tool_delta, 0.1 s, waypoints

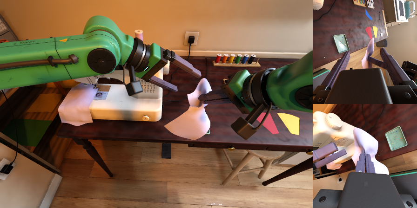R 132 282 271, -34 74 58, 69 62 -38, 2. L 78 255 314, 79 59 17, 61 -77 -18, 74. Camera 517, 0 74 67, 100 0 0

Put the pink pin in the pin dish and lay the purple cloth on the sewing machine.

R500501499500500499498 L492511516500502500500
